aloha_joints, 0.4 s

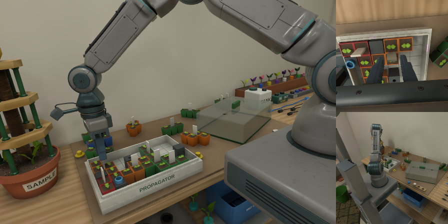R joints -37 49 20 87 -21 47 -25, 438 445 895, 1 0 -100, 100 1 1, 31. Torso joints 557. Camera -148 527 1206, 83 -45 -34, -50 -86 -7
[-0.641, 0.859, 0.349, 1.518, -0.374, 0.825, -0.445, 0.28, 0.557]

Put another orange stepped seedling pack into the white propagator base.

[-0.531, 0.841, 0.326, 1.452, -0.326, 0.897, -0.461, 0.28, 0.557]
